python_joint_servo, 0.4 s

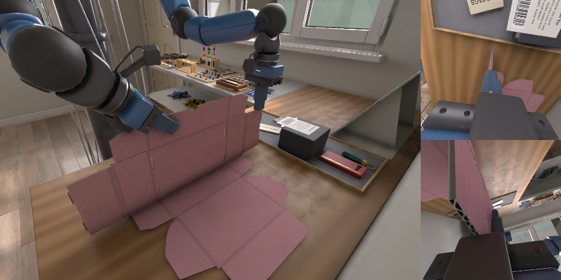R joints -3 35 55 47 -93 98, 610 -24 955, -10 72 -68, -99 0 14, 7. L joints 8 30 69 0 -99 82, 604 286 917, 0 0 -100, 100 0 0, 0. Torso joints 759. Base. Camera 964 -205 1158, -66 54 -53, 64 77 0
right.servo_j([-0.054, 0.608, 0.956, 0.816, -1.627, 1.706])
right.gripper.move(0.007)
left.servo_j([0.133, 0.517, 1.213, 0.002, -1.737, 1.435])
left.gripper.move(0.000)
torso.move(0.759)
base.move(0.000, 0.000, 0.000)

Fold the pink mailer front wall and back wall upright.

right.servo_j([-0.048, 0.566, 1.014, 0.841, -1.616, 1.688])
right.gripper.move(0.000)
left.servo_j([0.132, 0.519, 1.262, 0.003, -1.787, 1.436])
